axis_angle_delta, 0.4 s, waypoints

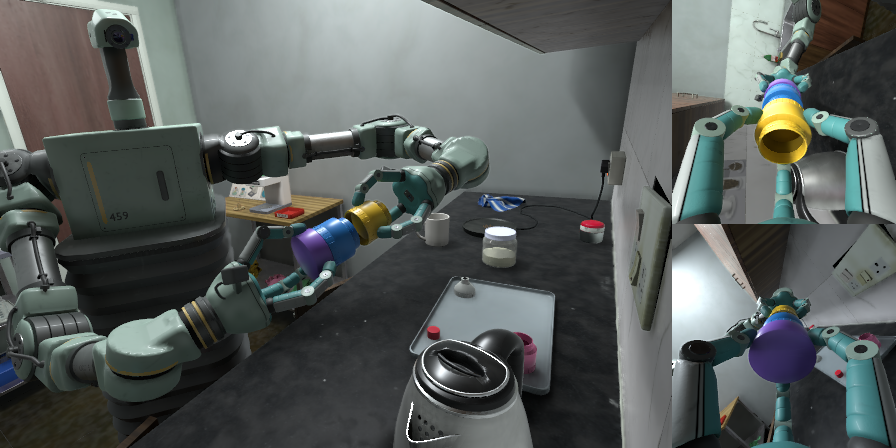R 439 286 266, -30 92 24, 22 31 -93, 63, tips 0 -41 146, 34 18 146, -34 18 146. L 403 392 293, 29 -93 -24, -71 -4 -70, 52, tips 0 32 145, 30 -18 146, -30 -17 146. Base. Camera 916 201 469, -92 24 -31, 28 96 -8

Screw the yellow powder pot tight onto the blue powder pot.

right position: 0.0 0.0 0.0; gripper: 4.8; thumb: 0.0 3.7 -1.5; index: -3.6 -2.4 -1.9; middle: 4.0 -2.6 -2.4
left position: 0.6 -1.8 -0.5; rotation: -0.66 -0.52 0.55 0.9; gripper: 3.7; thumb: 0.0 -3.3 -1.7; index: -4.1 2.4 -2.7; middle: 4.2 2.3 -2.8
base: 0.0 0.0 0.0
